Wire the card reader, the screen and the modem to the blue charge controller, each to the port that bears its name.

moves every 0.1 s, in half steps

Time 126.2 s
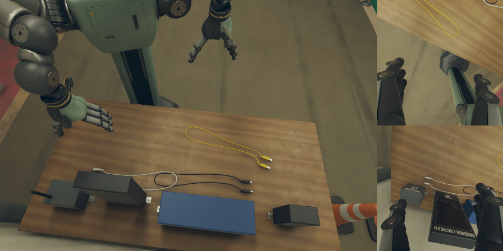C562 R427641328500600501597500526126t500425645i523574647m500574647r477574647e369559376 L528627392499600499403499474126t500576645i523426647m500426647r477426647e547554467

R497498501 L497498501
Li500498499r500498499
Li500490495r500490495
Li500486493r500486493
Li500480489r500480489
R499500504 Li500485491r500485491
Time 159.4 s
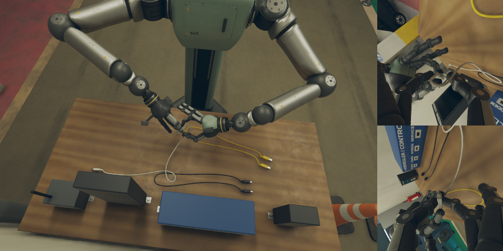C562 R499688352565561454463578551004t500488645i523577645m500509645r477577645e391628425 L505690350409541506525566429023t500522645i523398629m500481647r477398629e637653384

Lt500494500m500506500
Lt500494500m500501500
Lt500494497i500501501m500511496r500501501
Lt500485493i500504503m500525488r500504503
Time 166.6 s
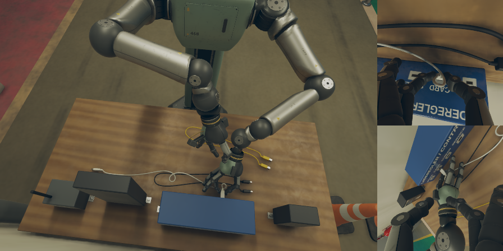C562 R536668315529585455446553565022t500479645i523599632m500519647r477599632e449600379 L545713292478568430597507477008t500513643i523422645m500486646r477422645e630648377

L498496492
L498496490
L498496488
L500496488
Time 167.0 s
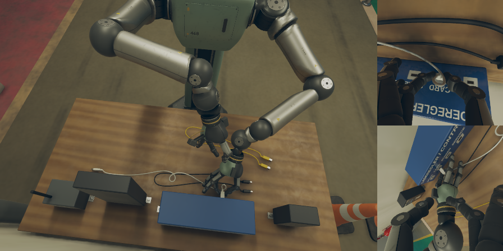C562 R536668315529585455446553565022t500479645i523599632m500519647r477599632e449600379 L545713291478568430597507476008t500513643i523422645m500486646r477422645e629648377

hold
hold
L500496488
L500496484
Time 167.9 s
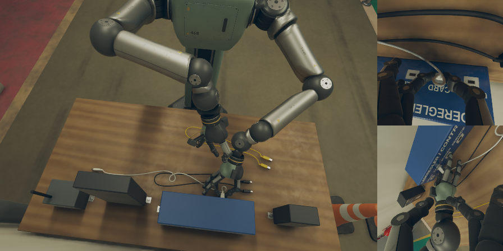C562 R536668315529585455446553565022t500479645i523599632m500519647r477599632e449600379 L545713289478568431597507476008t500512643i523422645m500486646r477422645e628648376

L498496492
L498496498
L498496502
L498498506
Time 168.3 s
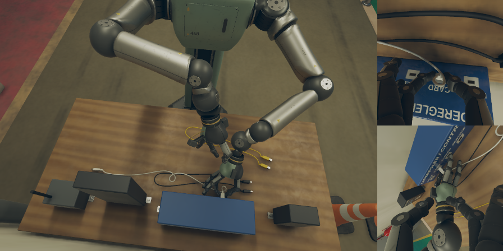C562 R536668315529585455446553566022t500479645i523599632m500519647r477599632e449600378 L545713290478568430597507477008t500512643i523422645m500486646r477422645e629649376

L498498506
hold
hold
R468506505504504498500 Lt500482491m500529485
R434516503508508498500 Lt500499500m500501500
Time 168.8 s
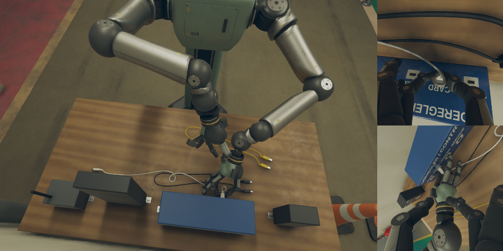C562 R534668315528585456447552567022t500479645i523599632m500519647r477599632e447600379 L545713290478568430597507477009t500513643i523422645m500486646r477422645e629649376

R406526504512512498500 Lt500501500m500500501
R388532504516516496500 L500496506m500500499
R380534505518516496500 L502486518t500500499m500500499
R380534505518516496500e435516529 L509474534t500500499m500500499
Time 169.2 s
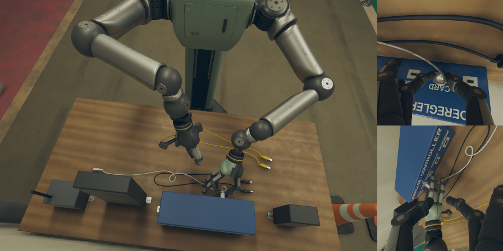C562 R511675315526589463456546577022t500479645i523599632m500519647r477599632e431605384 L546712291478568430597507476014t500515644i523422645m500484647r477422645e630648377

R384532504516516498500 L515460550500502502500t500504499i500498499m500496499r500498499
R382532505516516498500 L521454560502506504500t500508500i500487493m500494500r500487493
R386532504516516498500 L529458561506512510500t500509501i500486492m500495500r500482489
R384534502516516498500 L537462559508520514500t500506502i500486492r500482488
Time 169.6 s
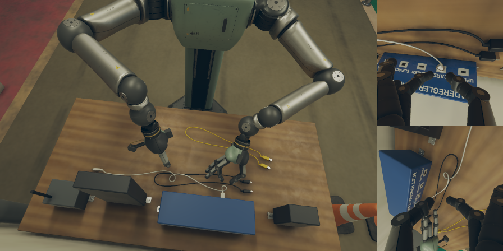C562 R485683316525592471467536587022t500479645i523599632m500519647r477599632e418609392 L550703303472568432595512472023t500521644i523413640m500480646r477413640e641645383

R386534502516514498500 L541466559510526518500t500502501i500487491r500488491e575468560
R382534504516516496500 L543466561512530522500i500489492r500491493
R386532504516516496500 L541466559512532522500i500492494
R384532504516516498500 L541468557512532522500
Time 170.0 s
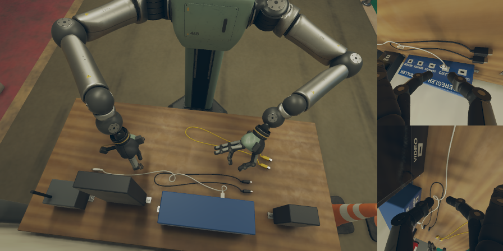C562 R460691316525595480479526594022t500479645i523599632m500519647r477599632e411613398 L559696317449568447585528455027t500523645i523399631m500478646r477399631e657638398

R382534502516516498500 L541468557512530522500r500498499
R384534502516516498500 L543468557512530522500i500498498
R384532504516516498500e516502486 L543466557512530522500
R384532504516514498500e527506473 L543468557512530522500
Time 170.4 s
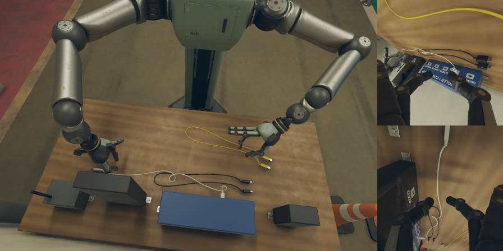C562 R434699317525596489491513599022t500479645i523599632m500519647r477599632e410615398 L567689330429562467567545441027t500523645i523399631m500478646r477398630e666633413

R392530502516514498500e545508457 L539470555510530522500r500498498
R398532504516514498500e563510445 L537470551510528520500r500498498
R412520500510512500500e569524445 L533476541510524518500
R432512499506510500500e569544453 L525480531506518514500
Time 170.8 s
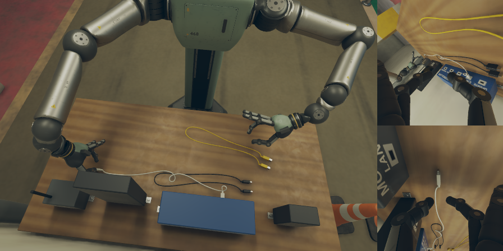C562 R411705317527596497501502600022t500479645i523599632m500519647r477599632e421618388 L575683341416552487547558433027t500523645i523399631m500478646r477399631e670629420

R458508501504506500500 L514488522504512508500
R484500502 L506496512
L500498504
hold
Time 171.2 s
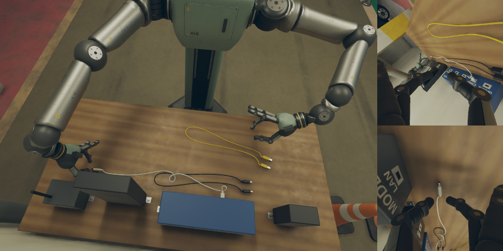C562 R406707317527596499504500600022t500479645i523599632m500519647r477599632e427622385 L577682344413549492541561432027t500523645i523399631m500478646r477399631e670629421

hold
hold
hold
R504500506 L500500500
hold
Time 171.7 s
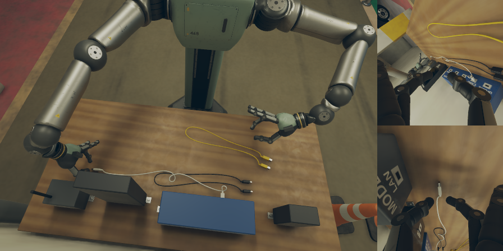C562 R406707317527596499504500600022t500479645i523599632m500519647r477599632e427622385 L577682344413549492541561432027t500523645i523399631m500478646r477399631e670629421

hold
hold
R504508504
R506518502500502502500
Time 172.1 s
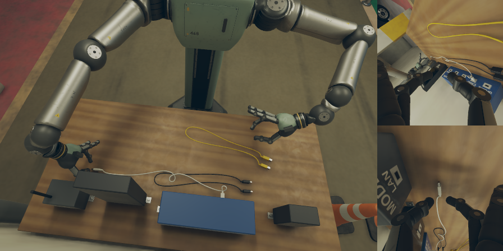C562 R406708317527596499504500600022t500479645i523599632m500519647r477599632e427622385 L577682344413549492541561432027t500523645i523399631m500478646r477399631e670629421

R510528502 L500498502
R510534502
R508538504
R506536504500502500500
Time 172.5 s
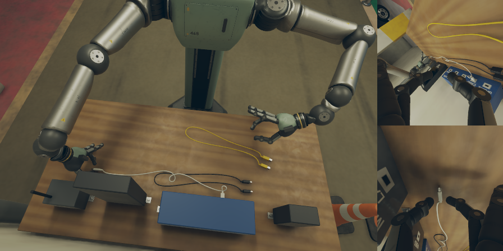C562 R408715317526596499505500600022t500479645i523599632m500519647r477599632e428627384 L577682343413549492541561432027t500523645i523399631m500478646r477399631e670629421

R504528504
R502520504
R500508504
hold
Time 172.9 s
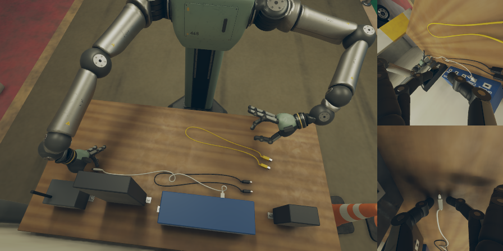C562 R409720316526596499506500600022t500479645i523599632m500519647r477599632e428630384 L577682343413549492541561432027t500523645i523399631m500478646r477399631e670629421

hold
Rt500504500m500496500
Rt500506500m500494500
hold
Rt500506500m500494500
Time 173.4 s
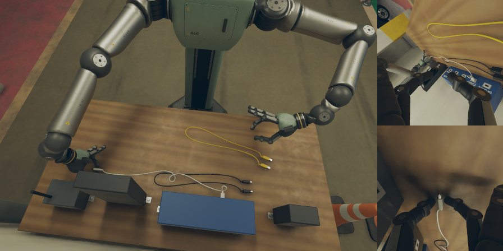C562 R408720316526596498506500600014t500482645i523599632m500514647r477599632e428630384 L577682343413549492541561432027t500523645i523399631m500478646r477399631e670629421

Rt500506500m500494500
Rt500506500m500494500
Rt500506500m500494500
Rt500508497i500503497m500489495r500503497
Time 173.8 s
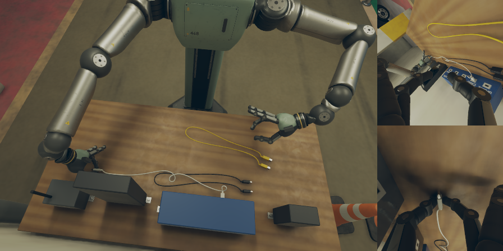C562 R408719316526596498506500600006t500487646i523599632m500510648r477599632e428630384 L577682344413549492541561432027t500523645i523399631m500478646r477399631e670629421

Rt500521488i500501499m500468480r500501499
Rt500532478i500498502m500454461r500498502
R502488514t500535475i500495504m500452456r500495504 L490498504
R503460530t500529481i500493505m500456465r500493505 L474498511500502500500
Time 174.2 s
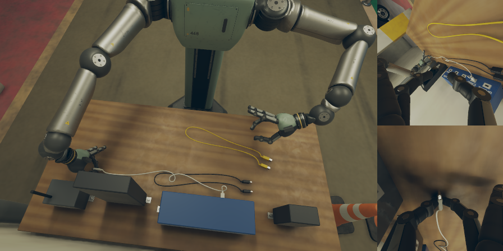C562 R409719317526597499505500600001t500490644i523596635m500509646r477596635e427629385 L576682343413549492541561432027t500523645i523399631m500478646r477399631e670629421

R513444540t500523486i500492506m500462473r500492506 L462498515500504500500
R533446541496496496500t500518491i500493504m500469481r500493504 L456496515
R547452539492492496500t500515493i500493504m500473485r500493504e419482568 L456498513500502500500
R563460535488488496500t500517492i500497502m500471483r500497502e432504571 L454500513500504500500
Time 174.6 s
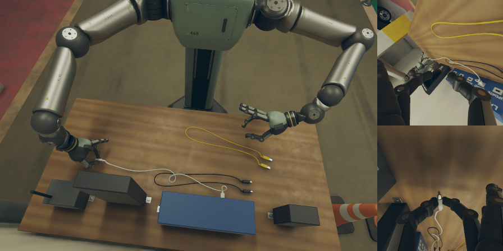C562 R415707325527596495503504600002t500489644i523587641m500509647r477587641e408620399 L567682346413549494539561431027t500523645i523399631m500478646r477399631e669631418

R587470530480484494500i500495503m500471482r500495503e439514569 L448500515500504500500e487510472
R607478530476482493500t500518491m500470482 L444498517500504500500e485502468
R615476530474480491500t500522488i500498501m500465477r500499501 L438496517498504500500e481508462
R621484533474478491500t500525485m500461471r500499500 L436502517500504500500e479516460
